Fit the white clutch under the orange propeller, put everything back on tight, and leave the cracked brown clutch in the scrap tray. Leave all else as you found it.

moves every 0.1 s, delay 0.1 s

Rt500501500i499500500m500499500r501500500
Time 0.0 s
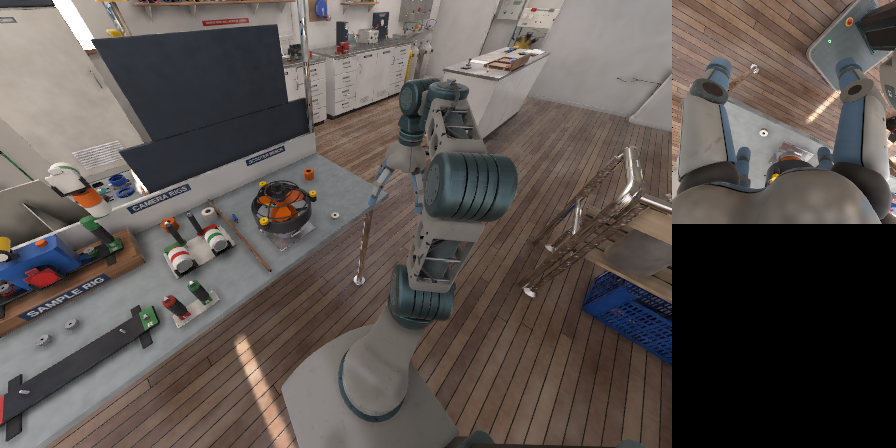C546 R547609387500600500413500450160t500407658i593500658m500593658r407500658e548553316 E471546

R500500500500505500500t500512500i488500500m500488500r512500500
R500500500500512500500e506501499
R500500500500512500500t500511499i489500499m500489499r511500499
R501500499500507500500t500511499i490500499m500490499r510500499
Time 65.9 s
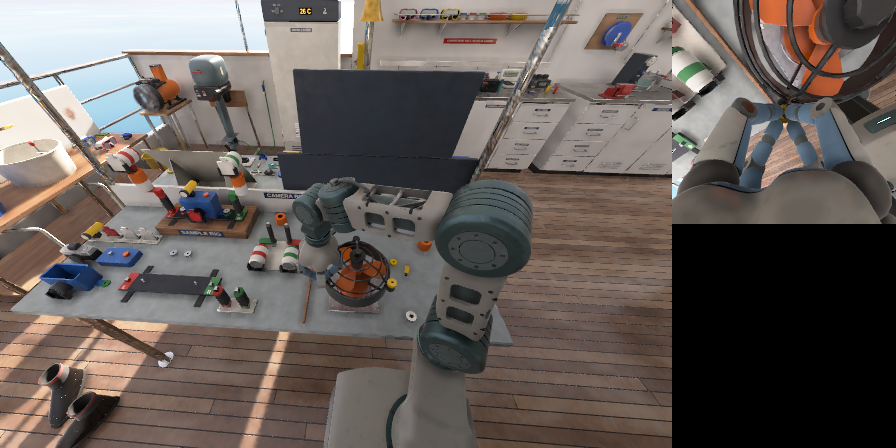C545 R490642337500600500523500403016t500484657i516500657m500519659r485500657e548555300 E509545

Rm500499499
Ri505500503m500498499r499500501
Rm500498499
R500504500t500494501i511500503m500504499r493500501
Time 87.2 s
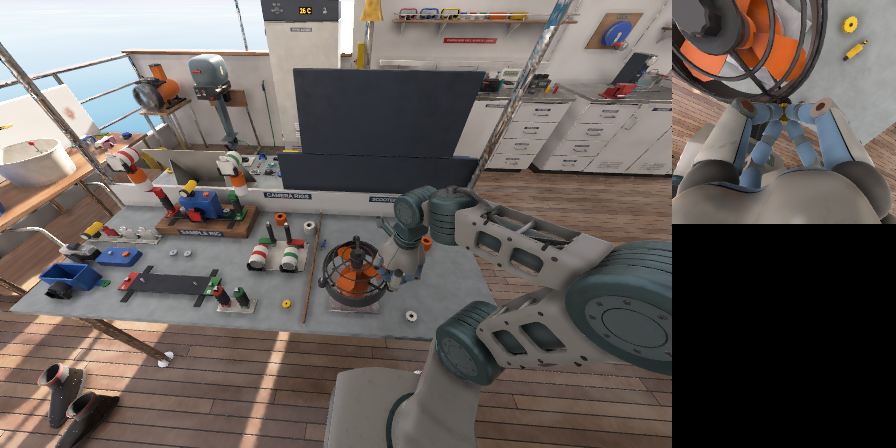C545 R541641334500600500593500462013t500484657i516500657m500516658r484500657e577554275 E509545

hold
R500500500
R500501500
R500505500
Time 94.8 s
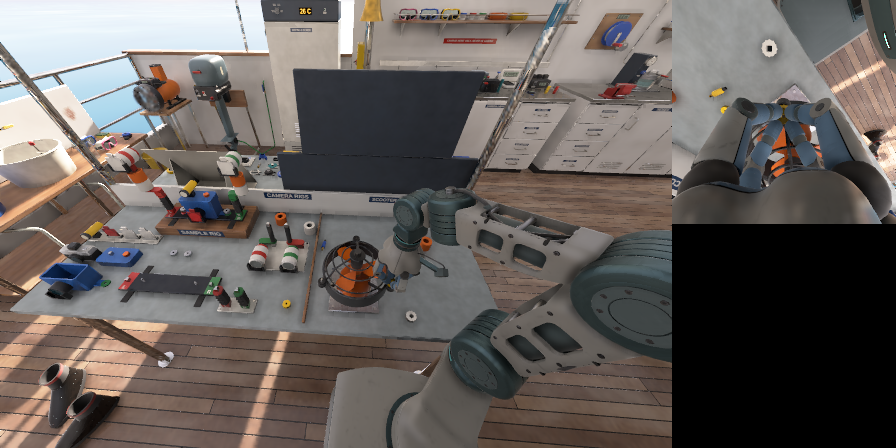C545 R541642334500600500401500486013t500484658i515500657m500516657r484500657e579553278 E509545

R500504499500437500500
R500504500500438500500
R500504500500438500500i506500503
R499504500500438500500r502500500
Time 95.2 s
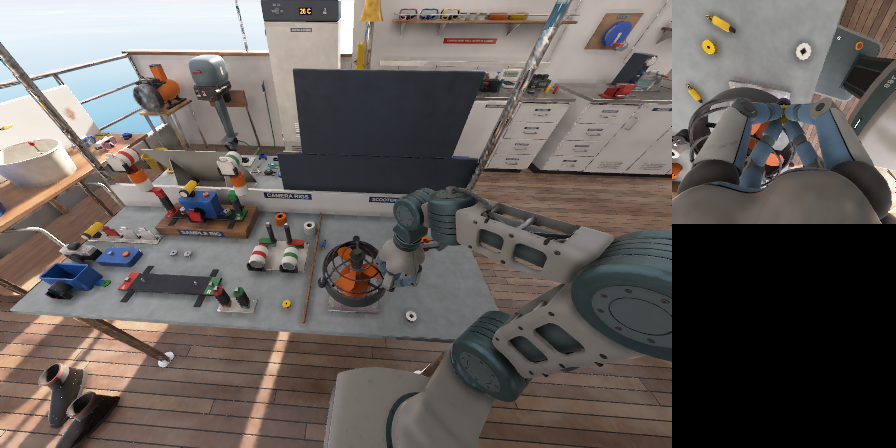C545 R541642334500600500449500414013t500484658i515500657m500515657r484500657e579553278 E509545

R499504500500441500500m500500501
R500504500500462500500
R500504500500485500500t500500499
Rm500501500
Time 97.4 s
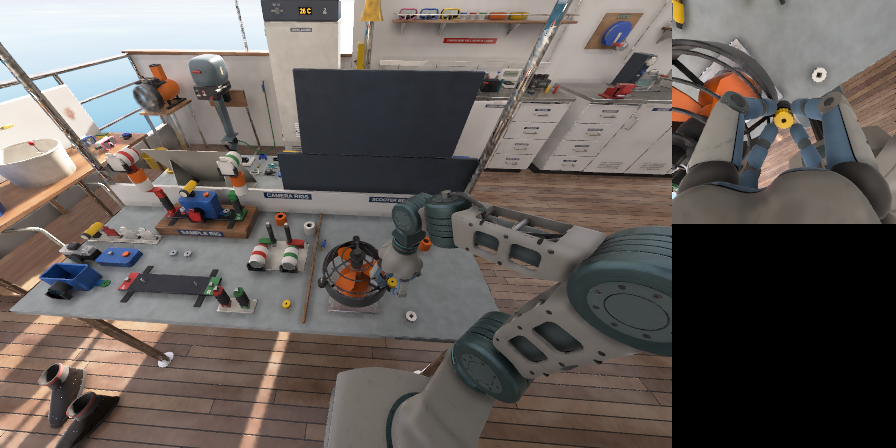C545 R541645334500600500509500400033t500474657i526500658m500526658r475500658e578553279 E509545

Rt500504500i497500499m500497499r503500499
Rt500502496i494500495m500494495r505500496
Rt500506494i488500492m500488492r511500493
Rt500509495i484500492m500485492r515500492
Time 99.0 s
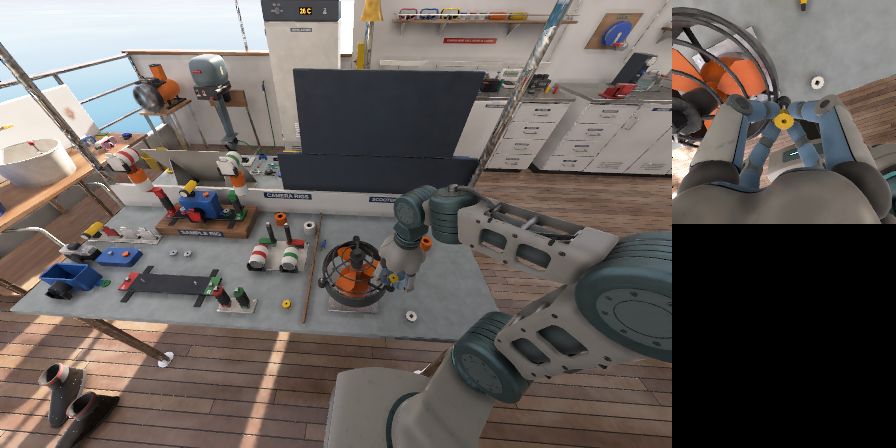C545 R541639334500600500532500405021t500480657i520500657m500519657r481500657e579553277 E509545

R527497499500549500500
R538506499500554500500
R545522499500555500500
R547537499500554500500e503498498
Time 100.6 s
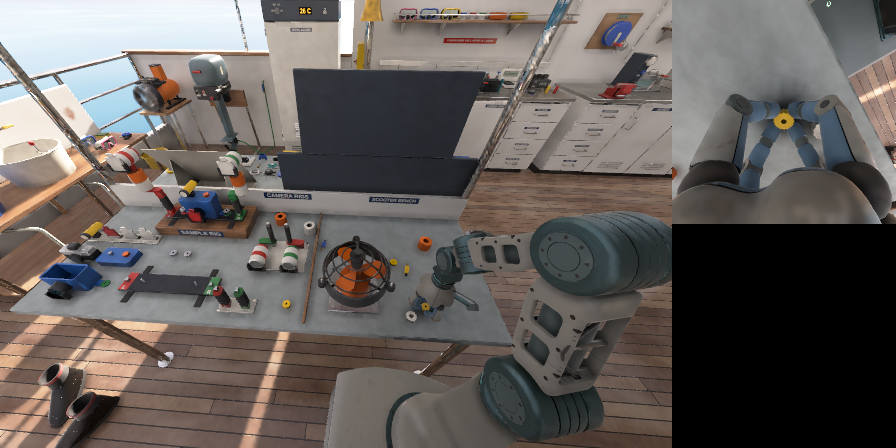C545 R575683333500600500400500496021t500480657i520500657m500519657r481500657e581558293 E509545

Rt500504498i492499497m501493497r507499497
Rt500501500i499500500m500501500r499500500
Rt500498500i502500500m500502500r498500500
R500499500t500496500i504500500m500504500r496500500
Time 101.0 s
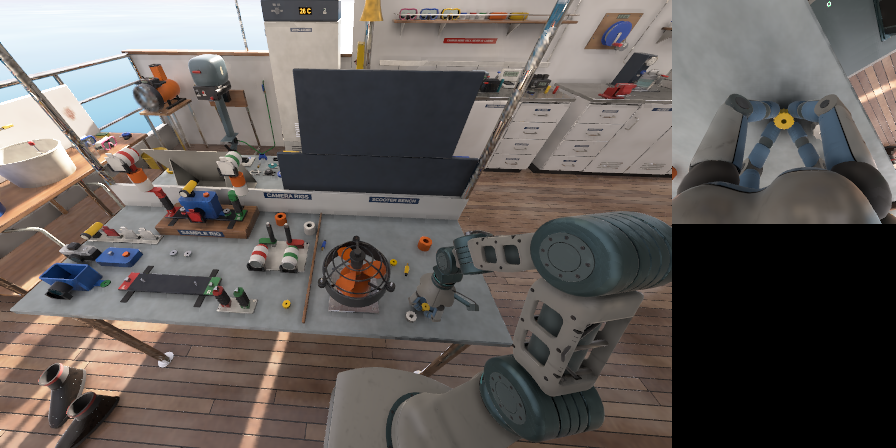C545 R575683333500600500400500495023t500479657i521500658m500521657r479500657e581558293 E509545

R500496500t500494500i506500500m500506500r494500500
R500491500i505500500r494500500
R500484500m500504500
R500480500
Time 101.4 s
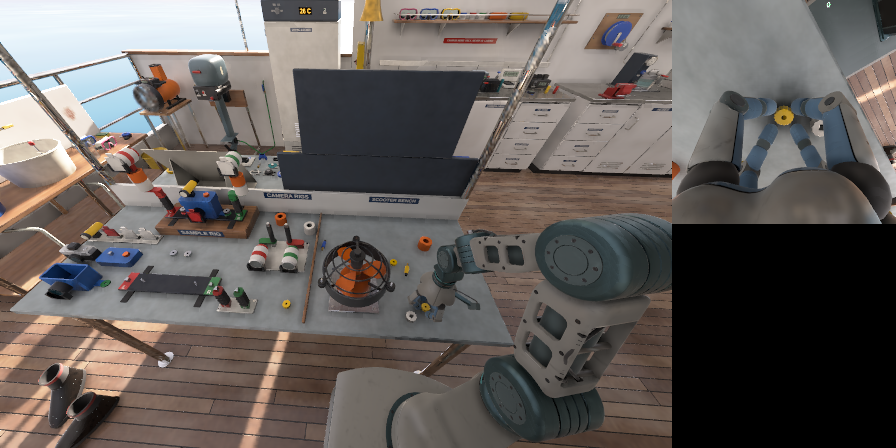C545 R575680333500600500400500495035t500473657i527500657m500526657r473500657e582557291 E509545

R500486500
R500495500
hold
hold
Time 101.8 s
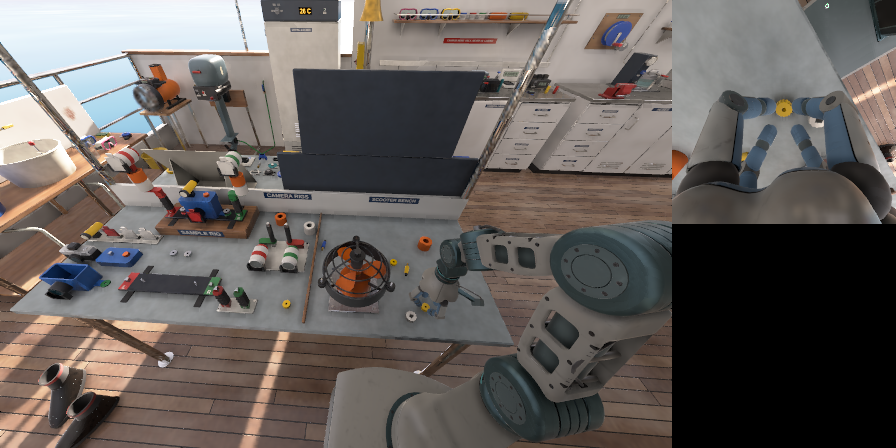C545 R575675333500600500400500495036t500472657i528500657m500528657r472500657e582556286 E509545

R499489500500501499500
R497476501500504499500
R490460503500507500500
R483450505499509501500
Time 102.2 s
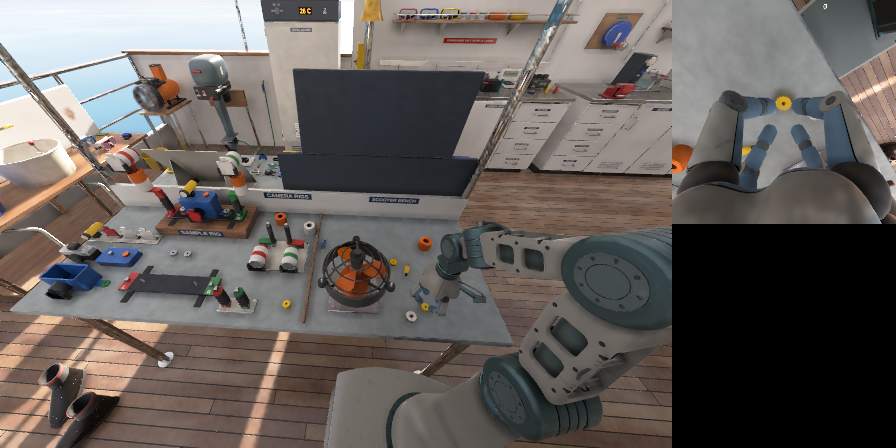C545 R574669334501600500400501499036t500472657i528500657m500528657r472500657e583554283 E509545

R474444508499510500500
R466444510500510500500
R458447512500510500500
R453451513499510500500
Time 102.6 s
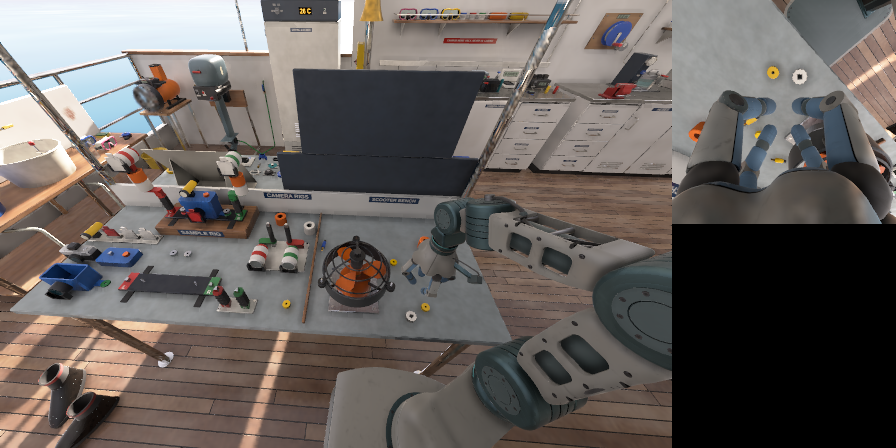C545 R562645337500600501401500514036t500472657i528500657m500528657r472500657e583553273 E509545

R449456515499511500500
R446461516499511500500
R442468517500512501500
R440476518500513501500
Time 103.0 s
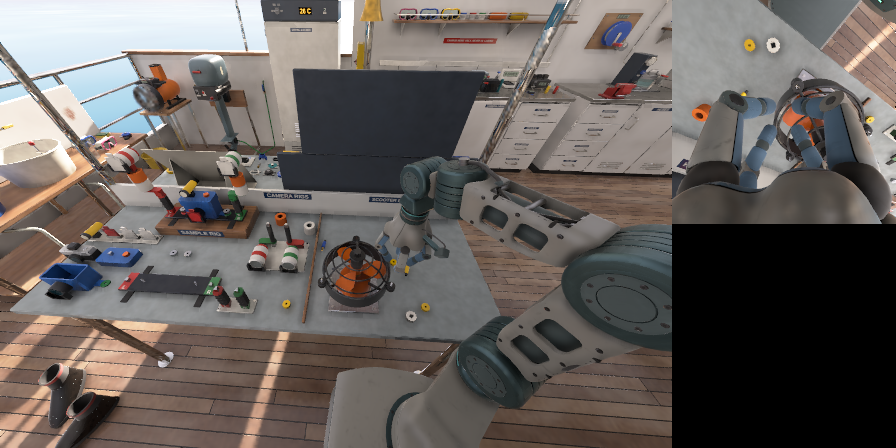C545 R541627343501600500404501529036t500472657i528500657m500528657r472500657e578553280 E509545

R442488517500515500500
R448499516500516500500
R465512510500514501500e480506523
R484521505500509501500
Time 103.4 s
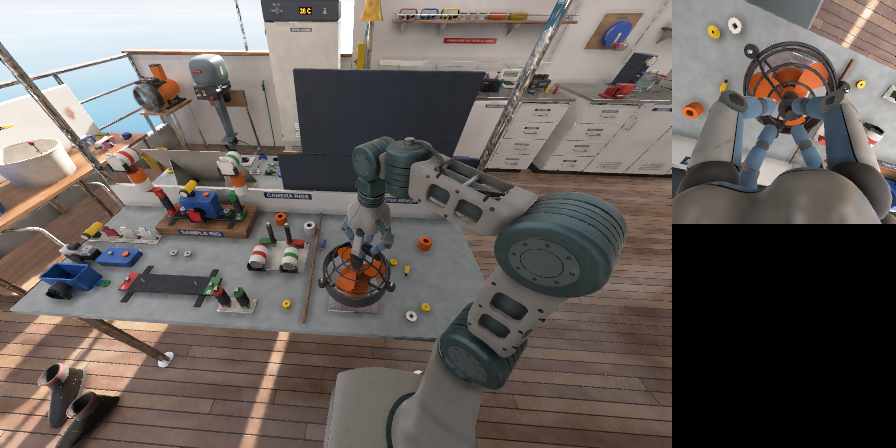C545 R519623349501600500413501549036t500472657i528500657m500528657r472500657e566553293 E509545

R497522501500505501500
R499518501
R499511500
hold
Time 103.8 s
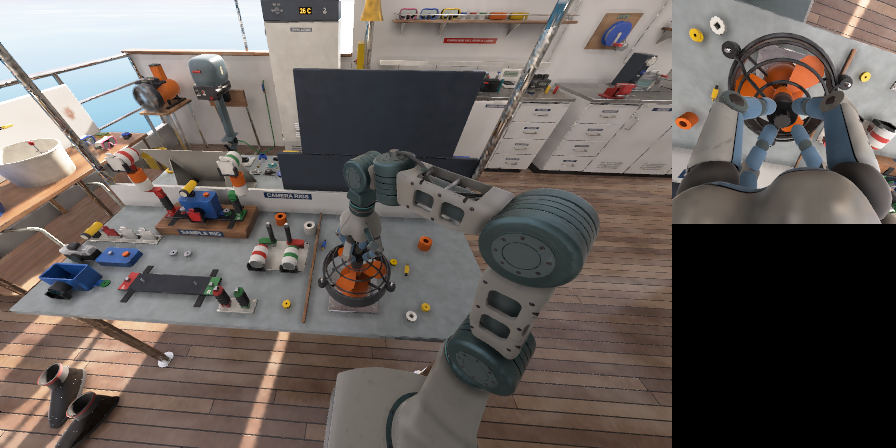C545 R516631350501600499416501555036t500472657i528500657m500528657r472500657e563555296 E509545

hold
R500500500
Rt500505500i494500500m500495500r505500500
Rt500511500i488500500m500489500r511500500
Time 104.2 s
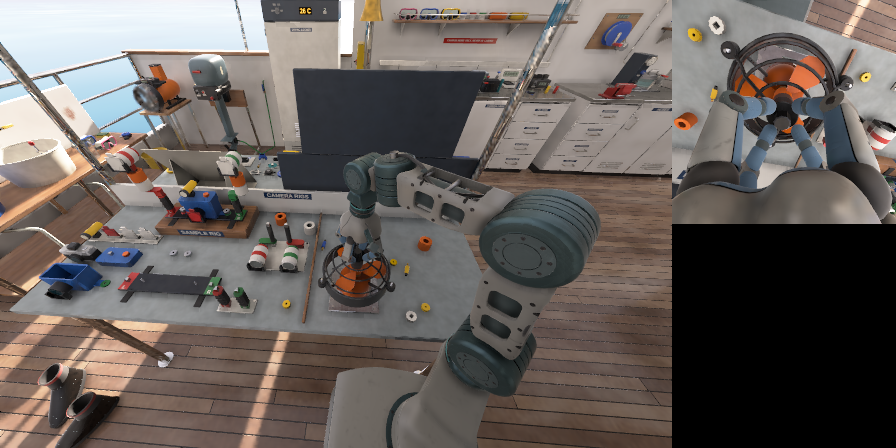C545 R516632350500600500416500555036t500473657i528500657m500528657r472500657e563555296 E509545

Rt500511500i488500500m500489500r511500500
Rt500508500i489500500m500489500r498500500
Rt500505496i492500495m500492495r508500495
Rt500510493i484500490m500484490r517500491
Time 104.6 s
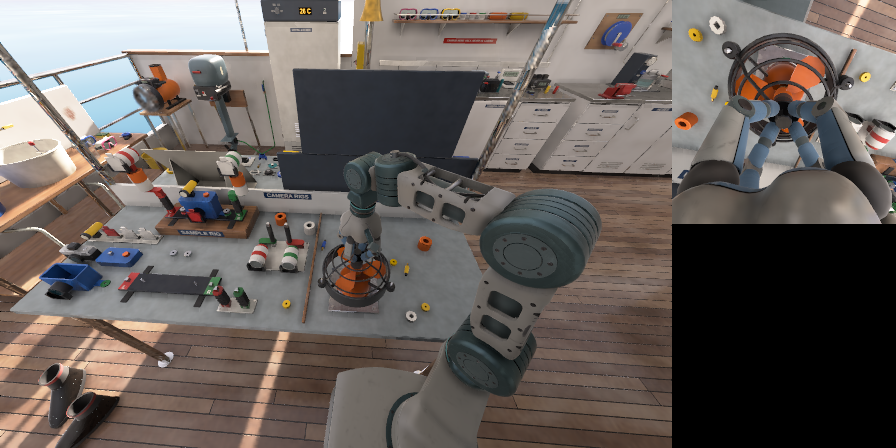C545 R516631350500600500416500555025t500478659i521500660m500522660r476500658e563555296 E509545

Rt500515491i478500485m500477485r522500488
Rt500510495i484500491m500484491r513500494
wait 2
R500497500
R500493500
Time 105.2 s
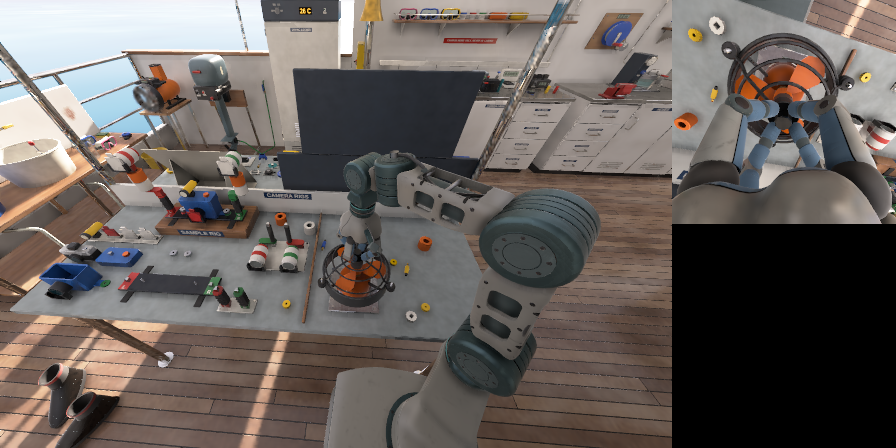C545 R516632350500600499416500555026t500478657i521500658m500523658r480500656e563555297 E509545

R501487500
R501483500
R500478500t500511495i483500491m500482491r514500493
R500475500t500513494i481500489m500480490r516500492
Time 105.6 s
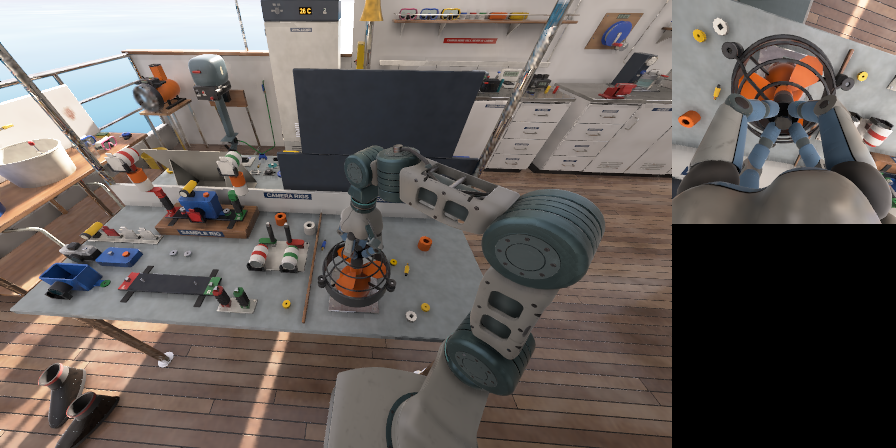C545 R516627350500600500416500555026t500478657i521500658m500523658r480500656e563554296 E509545

R500475500t500514493i479500488m500478489r518500491
R500480500t500515493i478500487m500477488r519500490
R499489500
hold
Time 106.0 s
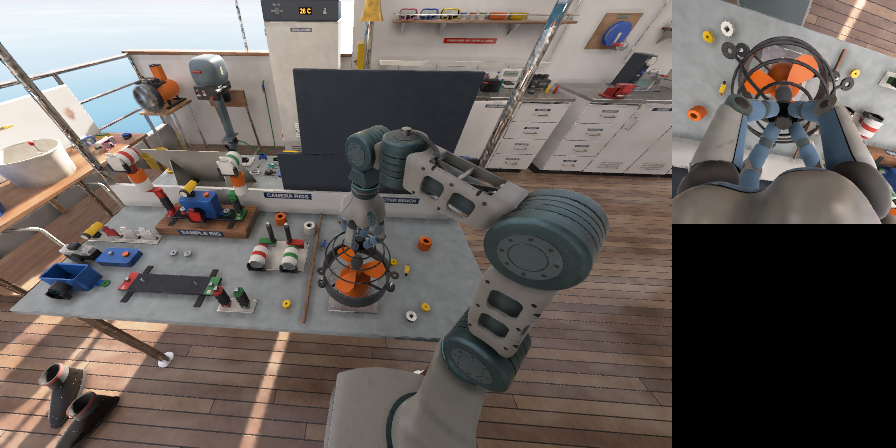C545 R516617350500600500416500555026t500478657i521500658m500523658r480500656e563554295 E509545

hold
hold
R508496501501495500500
R518492503501490500500
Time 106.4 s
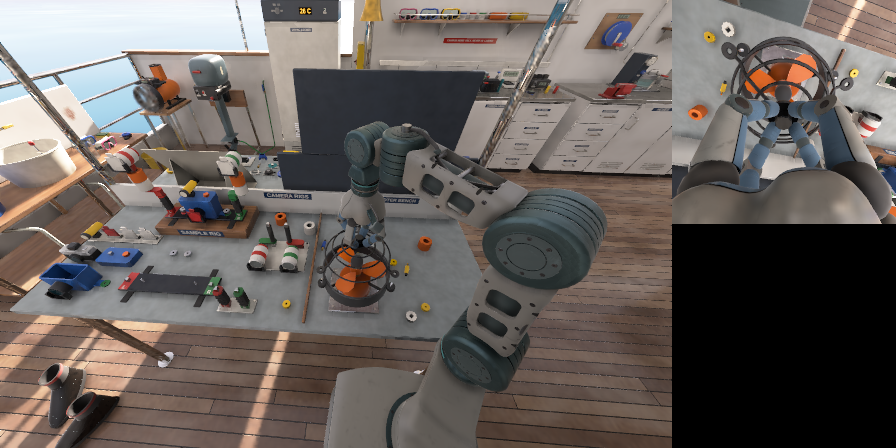C545 R516616350500600500416500554026t500478657i521500658m500523658r480500656e563554296 E509545

R534493506500487500500
R547496509500487500500
R555499510500488500500
R558500509500489500500
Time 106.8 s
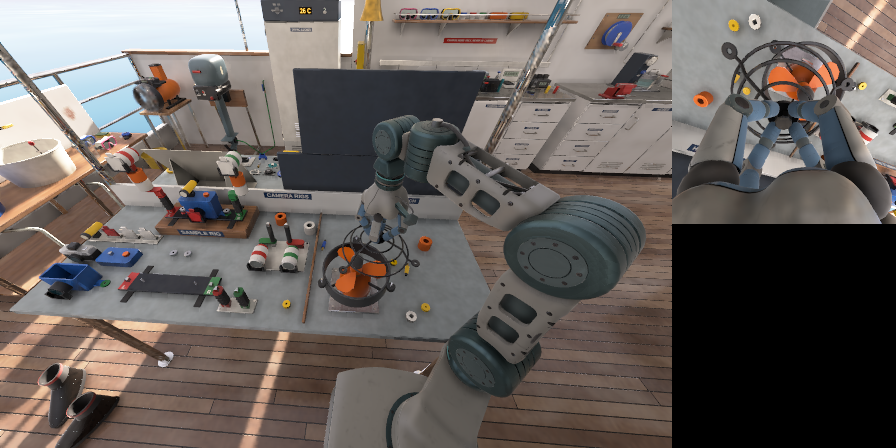C545 R532614353500600500407500538026t500478657i521500658m500523658r480500656e569554292 E509545

R559504510500490499500
R558507511500491499500
R556512510500491500500
R556517510500491500500
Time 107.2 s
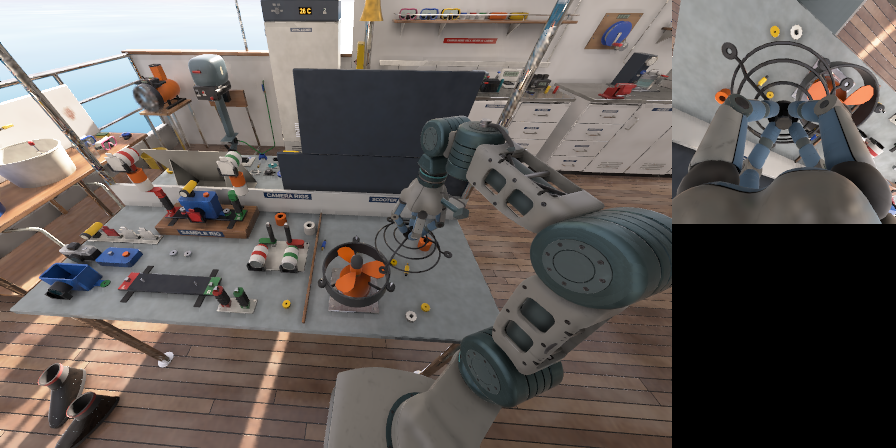C545 R557616358500600500403500524026t500478657i521500658m500523658r480500656e576554288 E509545

R555521510500492499500
R553524510500492499500
R551528509501491499500
R550532508501491500500
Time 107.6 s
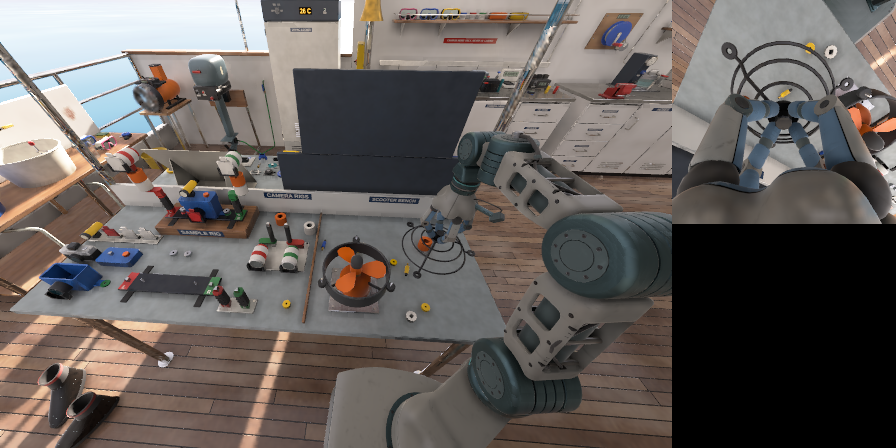C545 R580625362500600500401500511026t500478657i521500658m500523658r480500656e581555290 E509545

R545536508500490500500
R538538508500490499500
R526535506501491499500e512510511
R515530503501492499500
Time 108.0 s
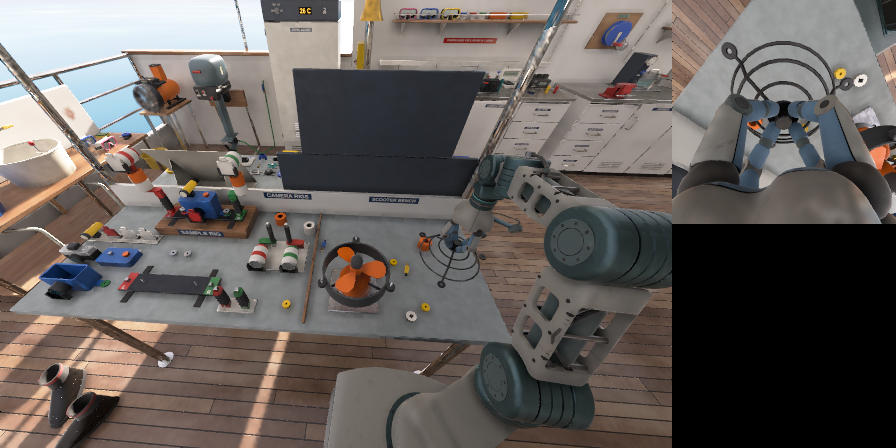C545 R598641365500600499400500496026t500478657i521500658m500523658r480500656e587558295 E509545

R506526501501495499500
R501524501501497499500
R499524501
R500526500500500500500
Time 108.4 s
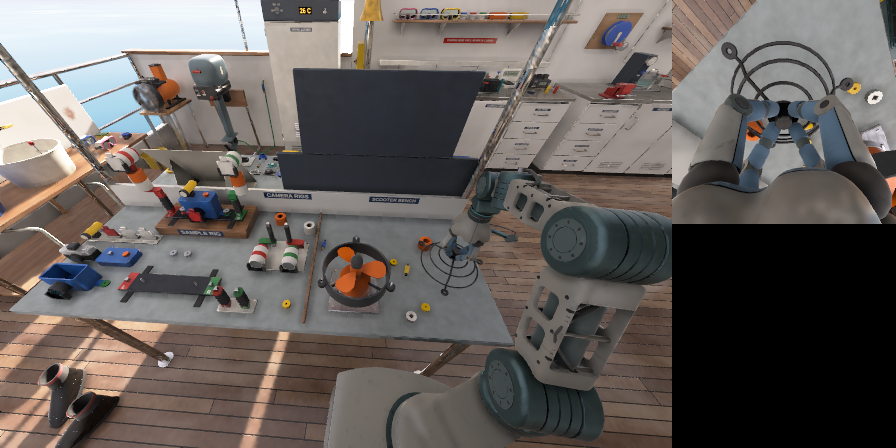C545 R601652366500600500401500489026t500478657i521500658m500523658r480500656e590561298 E509545

R500529500
R500529500
R500524499
R500517500
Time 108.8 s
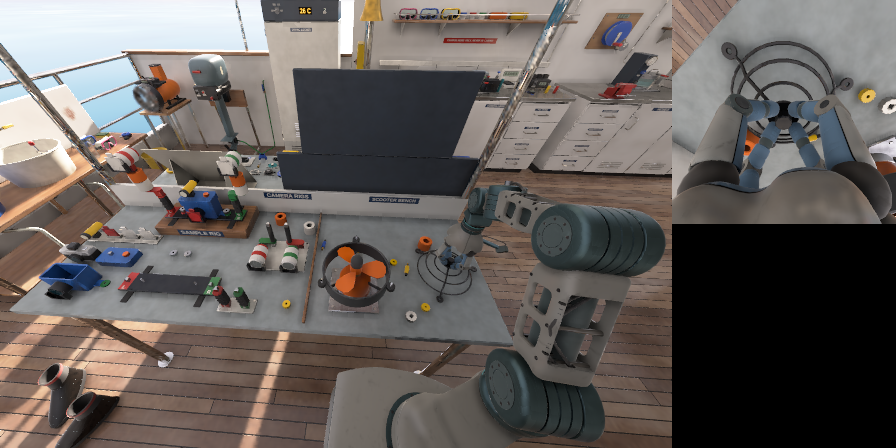C545 R601664366500600500401500489026t500478657i521500658m500523658r480500656e591563303 E509545

R500509500
Rt500510495i484500492m500484492r512500494
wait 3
Rt500507496i489500494m500488494r508500496
Rt500500499i499500498m500497498r499500500
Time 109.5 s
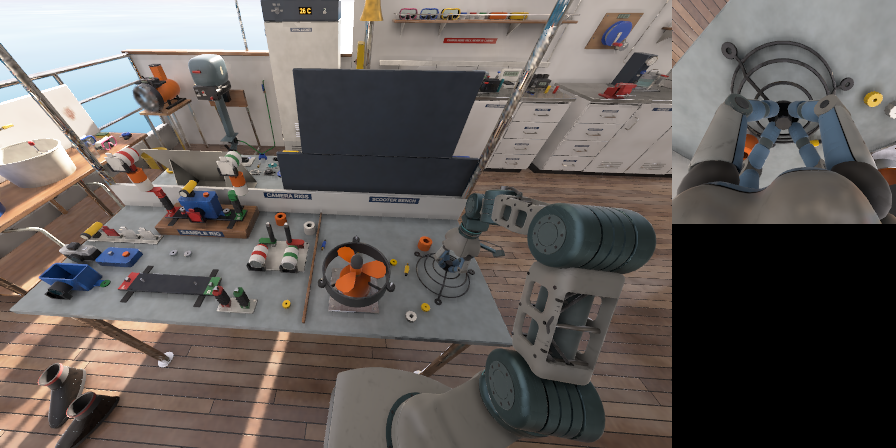C545 R601667366500600500401500489026t500478657i521500658m500523658r480500656e591565305 E509545

Rt500496501i505500500m500503500r494500502
Rt500495501i506500500m500504500r493500502
hold
hold
